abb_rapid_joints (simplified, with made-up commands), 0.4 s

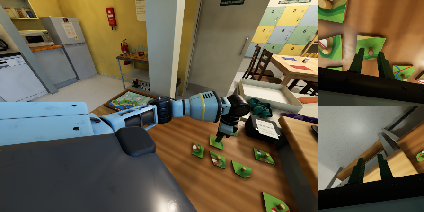R joints 126 76 -76 123 -76 107 -131, 385 -365 241, 0 0 -100, 0 100 0, 30. L joints 96 22 -64 70 65 -99 -25, 612 174 45, -1 0 -100, 91 41 0, 30. Torso joints 396. Base. Head 56 38. Camera 167 71 513, 45 65 -61, 83 -56 0
T_ROB_R: MoveAbsJ [126.0,75.9,-75.9,122.9,-75.9,107.2,-130.6], v10, fine, tool0;
T_ROB_R: g_MoveTo 29.8;
T_ROB_L: MoveAbsJ [95.7,22.4,-63.9,70.2,65.0,-98.8,-24.7], v10, fine, tool0;
T_ROB_L: g_MoveTo 30.4;
Set_torso [396.1];
Set_base [0.0,0.0,0.0];
Set_head [55.6,37.9];

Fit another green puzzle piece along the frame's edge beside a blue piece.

T_ROB_L: MoveAbsJ [94.2,22.1,-64.3,69.0,64.0,-96.9,-25.4], v50, fine, tool0;
T_ROB_L: g_MoveTo 0.4;
Set_base [0.1,-0.1,0.0];
Set_head [55.5,37.9];
